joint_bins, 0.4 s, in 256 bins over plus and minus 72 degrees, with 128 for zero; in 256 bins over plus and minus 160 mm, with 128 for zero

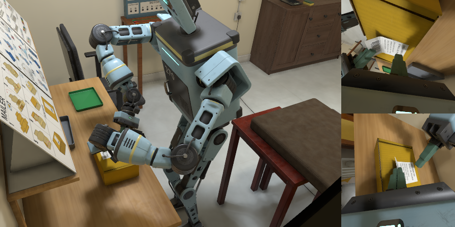R joints 113 4 -132 117 4 -46 63, 395 101 930, 47 64 -60, 78 1 62, 0. L joints 67 35 -55 90 -91 84 -44, 479 127 937, -15 -53 -83, 99 0 -17, 0. Torso joints 489. Base. Camera 685 1110 1883, -37 -71 -61, -90 43 5

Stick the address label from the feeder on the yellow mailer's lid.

127 128 128 128 128 128 128 0 125 127 126 124 125 124 124 0 128 128 128 128
